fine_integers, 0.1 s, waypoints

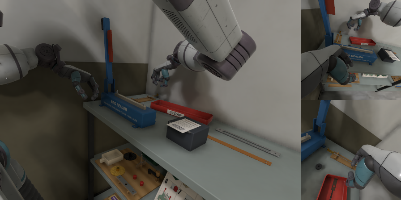R 713 240 125, -1 5 -100, 4 100 5, 12, tips 24 35 134, 26 80 136, 9 54 93. L 293 273 107, 6 -71 -70, -98 -19 11, 30, tips 21 -33 153, 30 -83 155, 6 -83 155. Base. Camera -27 -439 334, 68 68 -29, 72 -68 10
71285,23955,12539,-666,-31293,-779,1161,2401,3497,13352,2592,7971,13554,869,5424,9255,29296,27255,10654,19447,-15310,7038,3002,2144,-3263,15333,2973,-8272,15458,573,-8338,15455,0,0,0

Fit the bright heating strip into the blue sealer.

70572,32020,12433,-1107,-31222,-1336,960,2400,3625,13346,2592,7829,13498,866,5395,9198,29307,27229,10683,19438,-15404,7094,3063,2164,-3265,15339,2970,-8295,15463,567,-8343,15471,-1,-7,0
